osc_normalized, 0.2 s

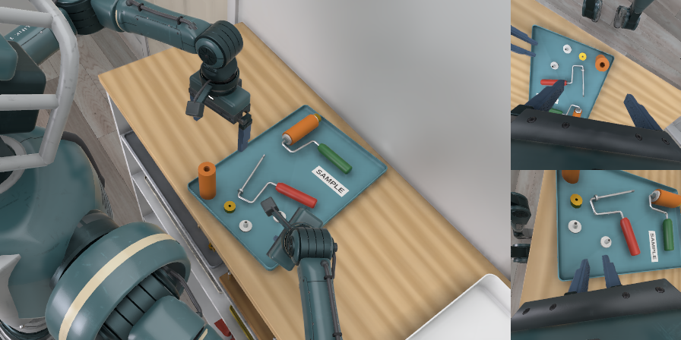R 390 -241 63, 36 44 -82, 91 4 42, 25. L 415 -38 215, 0 0 -100, 0 100 0, 110. Base. Camera -28 -450 908, 48 34 -81, 64 -76 6

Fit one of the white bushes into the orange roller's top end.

[0.048, 0.022, 0.046, -0.128, -0.413, 0.204, 0.55, 0.000, 0.000, 0.000, 0.000, 0.000, 0.000, -1.00, 0.000, 0.000, 0.000]
